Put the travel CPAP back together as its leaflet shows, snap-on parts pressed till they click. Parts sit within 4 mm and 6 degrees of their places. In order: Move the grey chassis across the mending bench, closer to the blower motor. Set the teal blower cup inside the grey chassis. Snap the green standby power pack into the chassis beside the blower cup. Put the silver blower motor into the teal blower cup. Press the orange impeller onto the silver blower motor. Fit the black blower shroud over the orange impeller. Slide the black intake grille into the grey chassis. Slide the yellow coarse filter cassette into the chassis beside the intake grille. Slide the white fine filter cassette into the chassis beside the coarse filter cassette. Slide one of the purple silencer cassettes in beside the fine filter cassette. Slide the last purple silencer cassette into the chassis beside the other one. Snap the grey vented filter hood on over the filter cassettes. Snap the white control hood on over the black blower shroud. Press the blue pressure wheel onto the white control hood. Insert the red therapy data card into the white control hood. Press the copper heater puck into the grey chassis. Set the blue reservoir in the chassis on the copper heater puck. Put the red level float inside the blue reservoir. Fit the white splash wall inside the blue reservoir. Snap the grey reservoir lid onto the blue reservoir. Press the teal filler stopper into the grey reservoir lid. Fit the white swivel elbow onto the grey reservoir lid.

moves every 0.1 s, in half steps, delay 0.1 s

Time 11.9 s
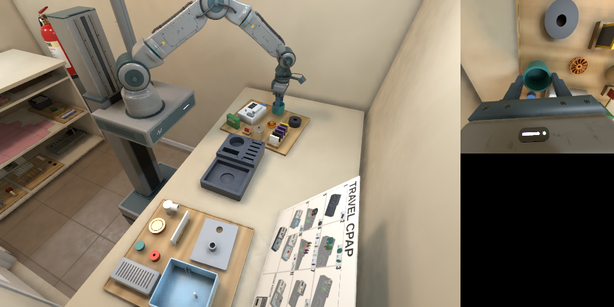C545 R552655486501600499458500409059e480547482

R451416438
R428450411
R416480393
R412492387500498500500
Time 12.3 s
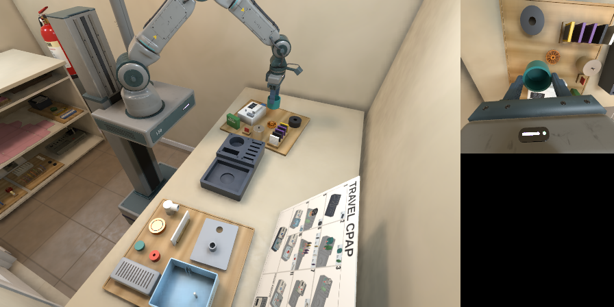C545 R541641473501600499458500409059e471532475

R410494387
R410494387
R410494387
R412492387
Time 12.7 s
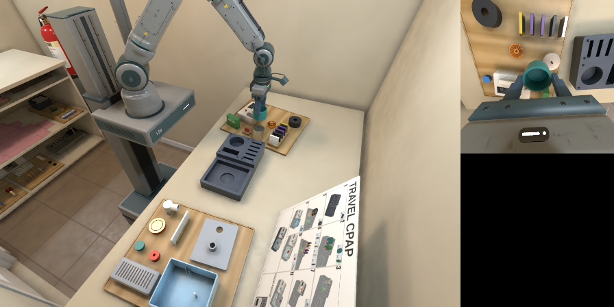C545 R523640450502600500459500409059e462521463

R412492387
R412494387e461474454
R424506403e476484460
R448528435e501502467
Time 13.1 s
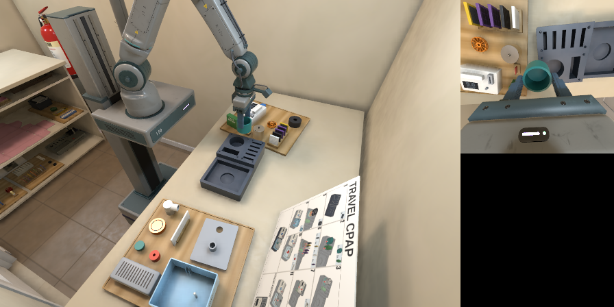C545 R504639427501600500459500409059e453514452

R474540466e519512476
R489534487e520514489
R499516498e509508496
Re502502499
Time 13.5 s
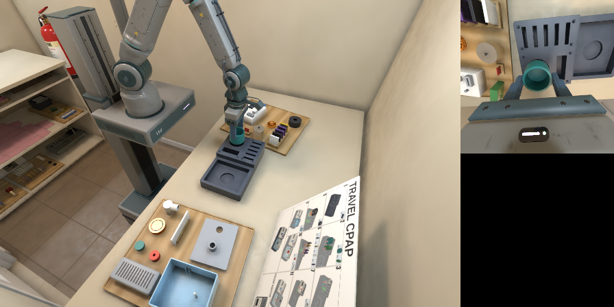C545 R499645421501600499459500409059e454515447

hold
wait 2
R499502498
R499504498499500502500
R499506498
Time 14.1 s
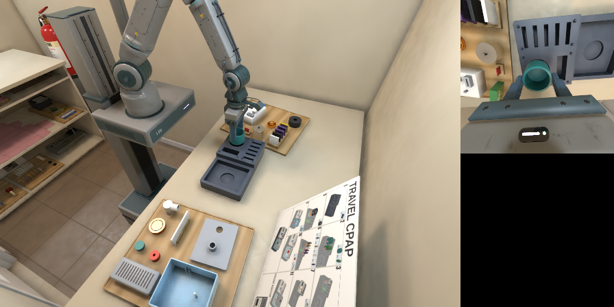C545 R499646421501600499459500409059e455515447

R500506500
R500508500
R500512500
R500520500
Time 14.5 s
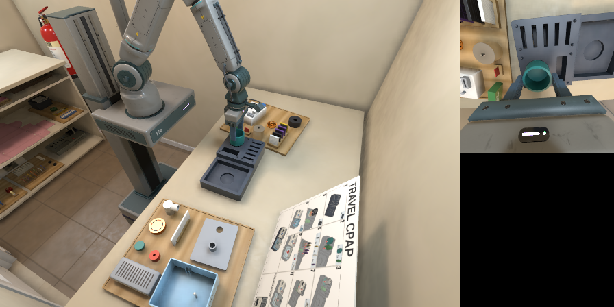C545 R499647421500600499459499409059e456516446

R500528500
R500532500
R498532499
R498524499
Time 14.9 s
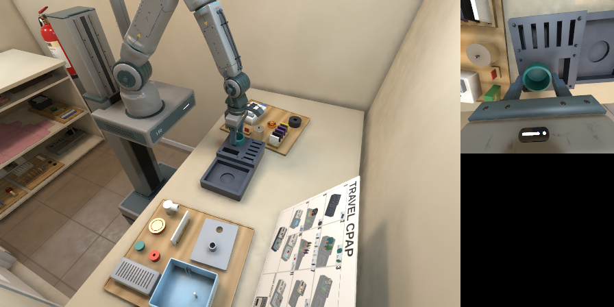C545 R499652421500600499459499409059e460519445

R500516500
hold
hold
R500502500500500500513
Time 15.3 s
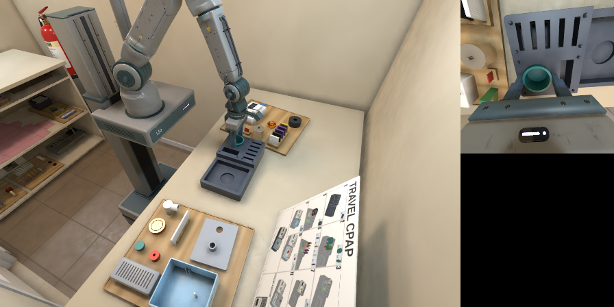C545 R499656421500600499459499409059e462521444

hold
hold
hold
R500498500
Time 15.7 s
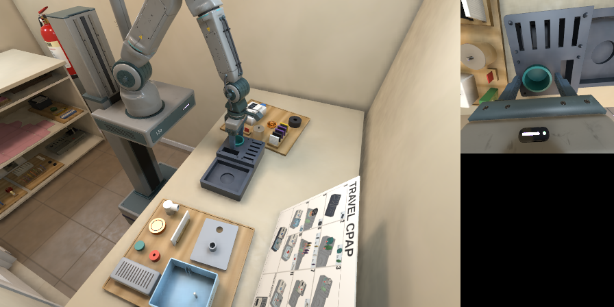C545 R499656421500600499459499409072e462521444

R500478500
R501456504
R498452529498506499500
R494466559500512500500
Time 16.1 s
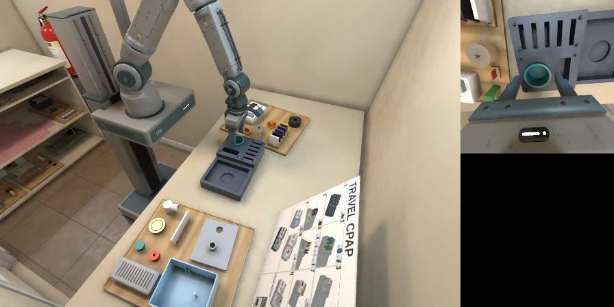C545 R499652421500600499459499409072e459518445

R490486599500522500500
R489498626500528500460
R486504644500530500500
R487508640500530500500
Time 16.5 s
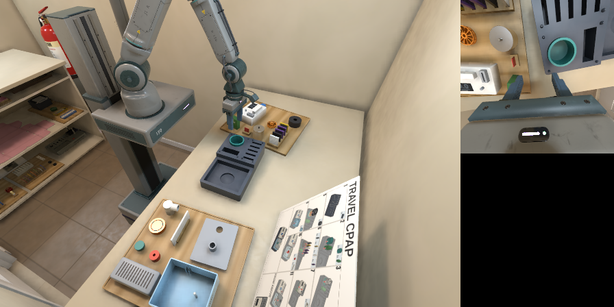C545 R498648442500600499445499417045e454515457

R490516607500524500500
R492524571499516502500
R496518534
hold
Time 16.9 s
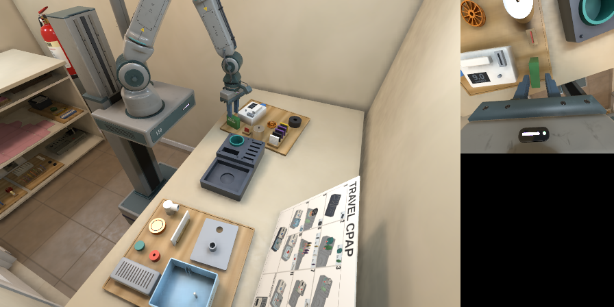C545 R496651462500600498433498426032e453516471

R500500500
hold
hold
R500514500502502499500
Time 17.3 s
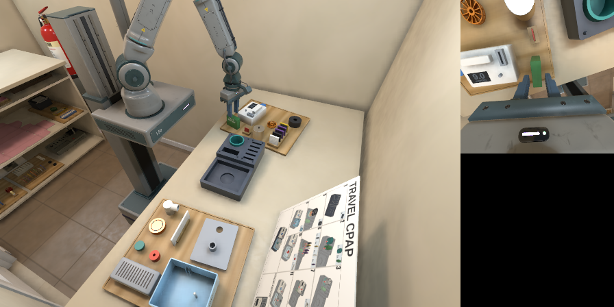C545 R496652463500600498433499426032e454516472

R500530500
R501538498
R502534501
R500522500502500499500
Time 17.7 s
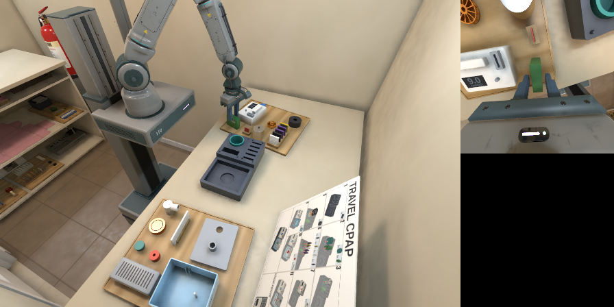C545 R496657463500600499432500427032e458519471

R500508500502502499486
hold
hold
hold
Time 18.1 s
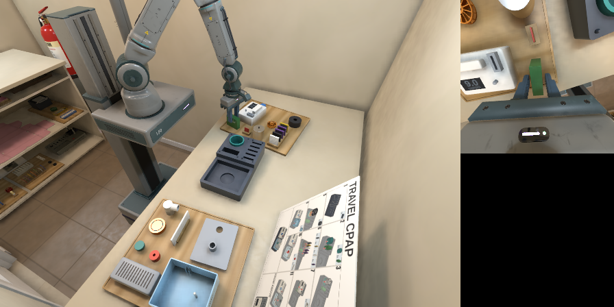C545 R496659463501600500432501427032e460520469

hold
hold
R500496500
R500470500
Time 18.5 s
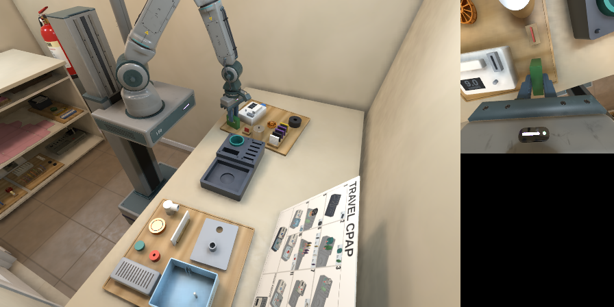C545 R496659463501600500432501427022e460520469

R500438492500498500500
R497418460500492500500
R495416422500486500500
R496438384500482500500
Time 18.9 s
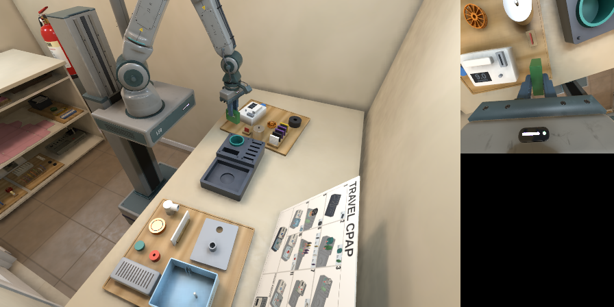C545 R496647458501600500434501425022e452514468

R495460365498480499500
R495474357498478499500e497494439
R495476357500476500500e501500440
R493484359500474500500
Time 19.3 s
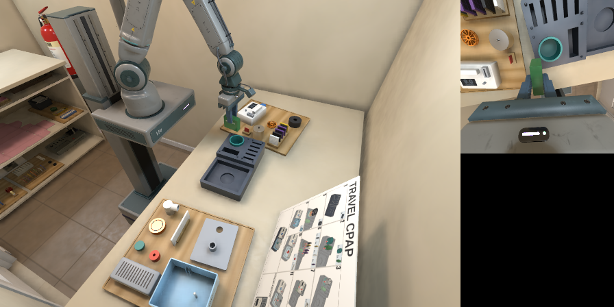C545 R494639431501600500446501416022e446510455

R493496365498474499500
R496522405498484499500
R498544449
R500544485
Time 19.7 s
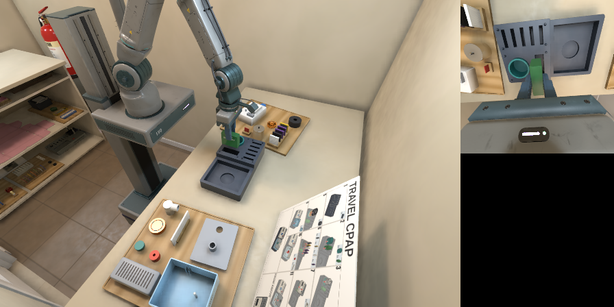C545 R493639409501600500458501409022e449512443

R501524498
R499508502500500500500
hold
hold
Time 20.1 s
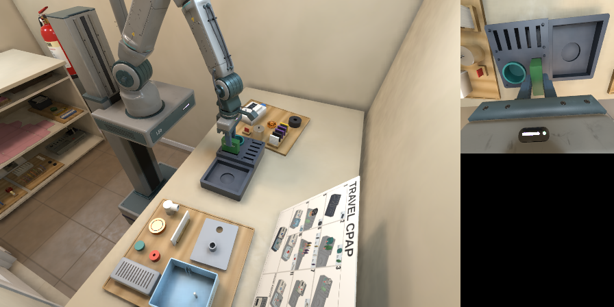C545 R493645407501600500458500409022e453515440

hold
hold
R499498498500500500490
R499500498
R498508499499500502500
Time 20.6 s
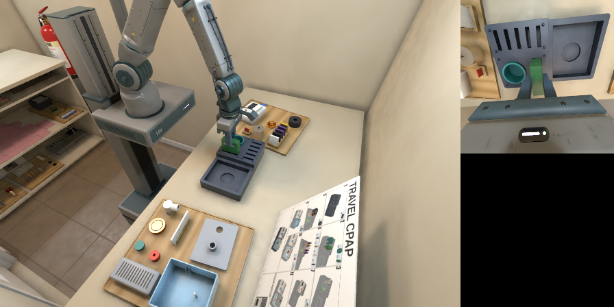C545 R493645407500600500458500409022e453515440

R499516502
R500524500
R500528500
R498532499
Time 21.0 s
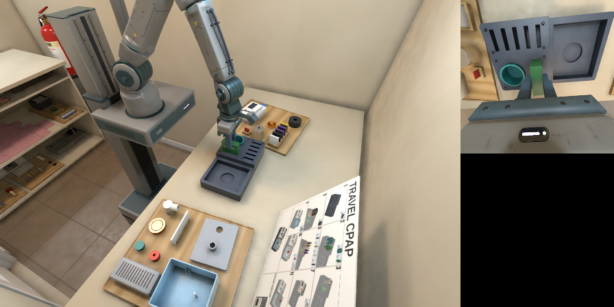C545 R493648407500600500458499409022e455517439

R500530500
R500528500
R500524500
R500532500
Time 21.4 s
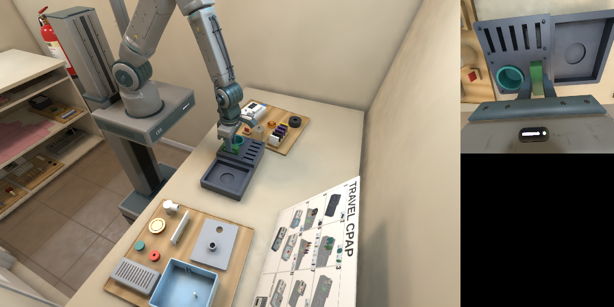C545 R493653407500600500458500409022e458519437

R500532500500500500500
R500530500
R500530500
R500532500
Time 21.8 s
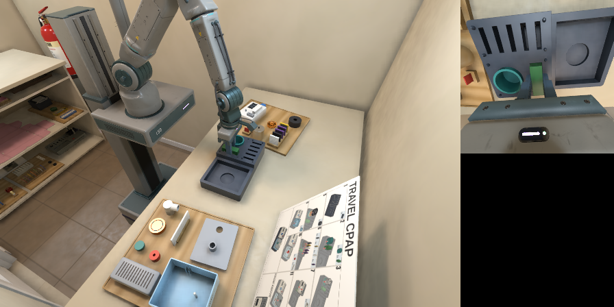C545 R493656407500600500458500409022e460521436

R500530500
R500518500
R500504500
R500502500
R500500500
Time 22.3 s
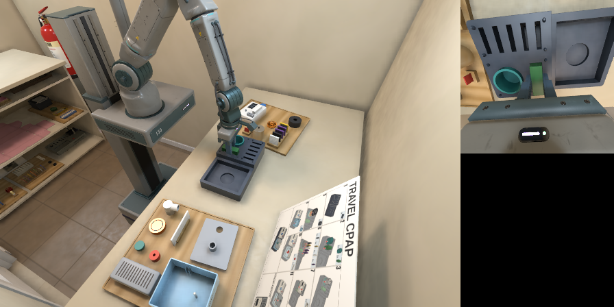C545 R493656407500600500458500409022e460521436

hold
hold
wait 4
R500500500500500500510
hold
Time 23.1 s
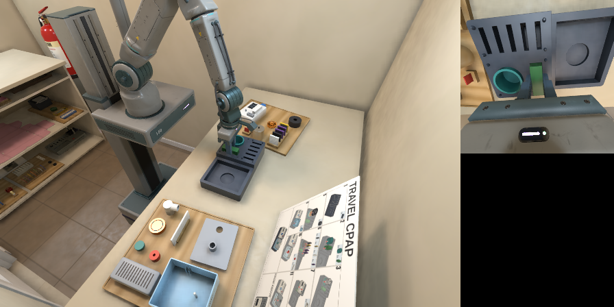C545 R493656407500600500458500409022e460521436

hold
hold
R500490500
R500468500
R505442505
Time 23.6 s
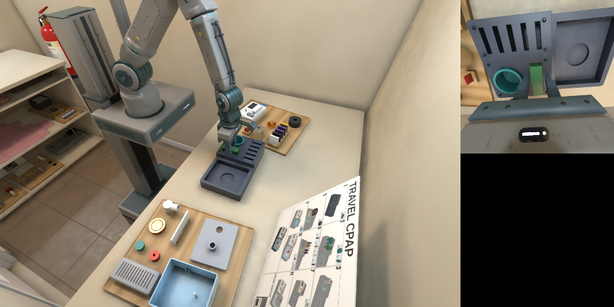C545 R493655407500600500458500409032e460520436

R515418519
R534424541
R559462569
R577504587500500500530
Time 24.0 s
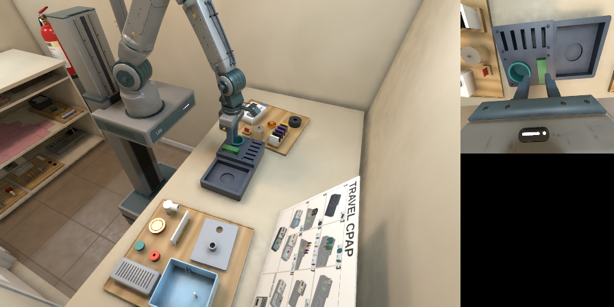C545 R496641411500600500458500409032e452514443

R585524597
R583526596
R581526596
R574528584
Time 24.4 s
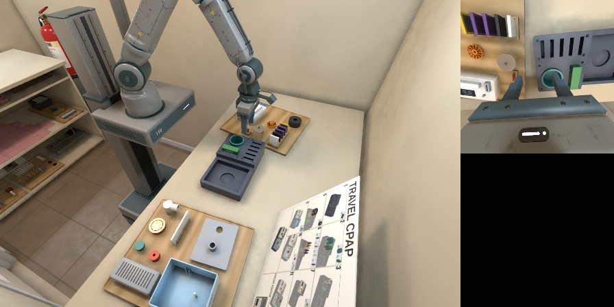C545 R512643429500600499458499409062e460518453

R553532561
R530530534
R511518513
hold
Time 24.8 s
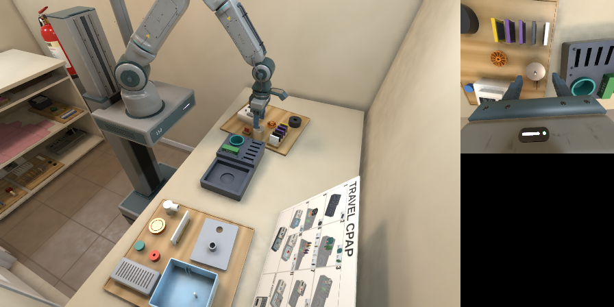C545 R524649442500600499458499409062e468525459

R498500499
hold
R500502500
R500514500
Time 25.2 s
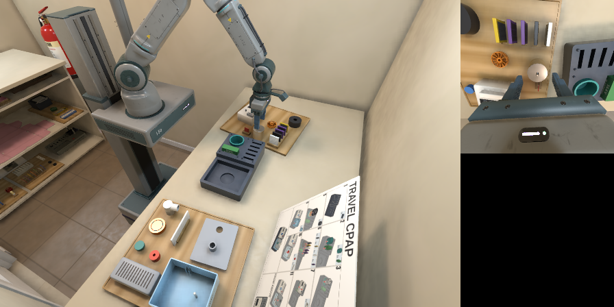C545 R524650442501600499458500409062e468526459

R498530499
R499542498
R498542499498500499500
R498528499
